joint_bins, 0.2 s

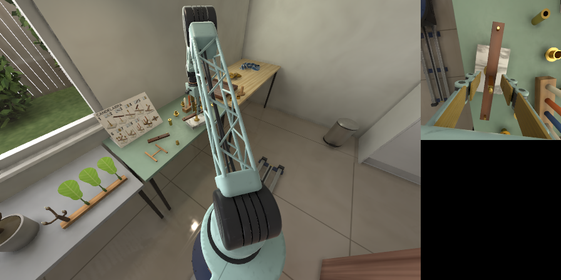R joints 40 58 75 0 47 -117, 758 -610 883, 0 0 -100, 97 -23 0, 56. Torso joints 172. Base. Camera 29 146 1602, 41 -55 -73, -80 -60 0

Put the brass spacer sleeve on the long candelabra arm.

128 120 127 128 138 128 81 128 128 128 128
